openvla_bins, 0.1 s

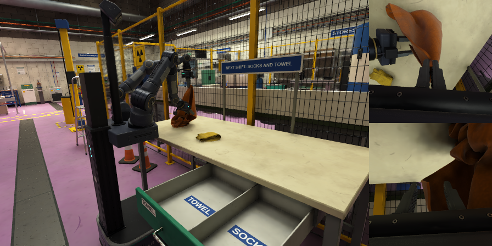R 51 -82 1630, 58 47 67, -70 -14 70, 46. L 38 -313 1664, 12 98 19, 59 -22 78, 3. Base. Camera 1249, -5 -97 -24

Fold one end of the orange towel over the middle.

128 128 128 128 128 128 107 128 128 128 128 128 128 0 128 128 128
